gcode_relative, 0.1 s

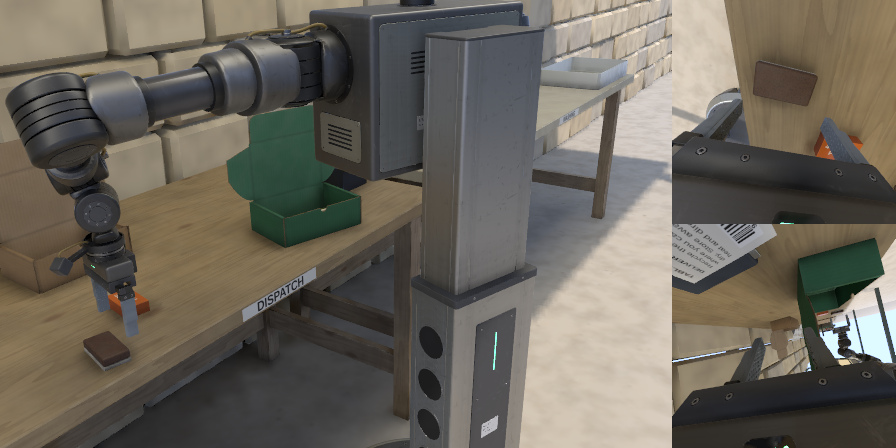R 621 -232 170, -3 87 -50, -100 -3 0, 56. L 213 558 66, 0 0 -100, 100 9 0, 110. Base. Camera -861 831 645, 76 -53 -37, -58 -81 -3

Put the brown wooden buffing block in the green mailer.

T2 G91 G1 X-3.3 Y6.6 Z-0.8
